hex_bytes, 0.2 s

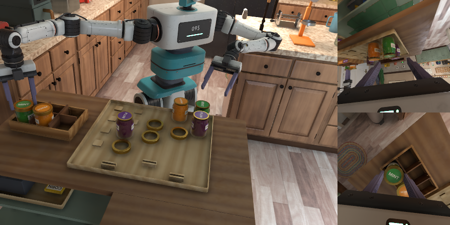R -516 630 968, 0 100 0, 83 0 56, 71. L 246 589 1119, -41 47 -78, 89 0 -47, 95. Base. Camera 1636, 4 54 84, 100 -8 0

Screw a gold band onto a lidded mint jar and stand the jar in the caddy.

800800800800800800548800800800800800800411800800800
